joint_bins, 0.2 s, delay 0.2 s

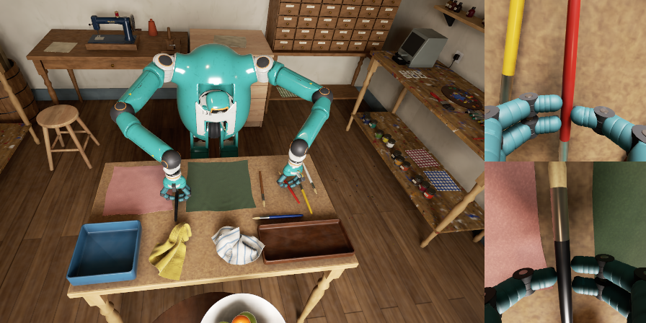R joints 75 47 -73 79 82 -79 -42, 524 -191 23, 0 1 -100, 0 100 1, 13, tips 0 -17 129, 12 14 130, -12 14 131. L joints 70 66 -75 90 -94 73 -37, 484 311 23, 1 -1 -100, 23 -97 2, 8, tips 0 14 129, 12 -11 130, -12 -11 130. Torso joints 487. Base. Camera 1316 -81 1000, -71 14 -69, 13 99 7

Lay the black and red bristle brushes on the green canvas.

129 127 128 129 128 127 124 0 128 128 128 128 128 128 128 128 128 128 128 128 128 128 129 132 8 128 128 128 128 128 128 128 128 128 128 128 128 128
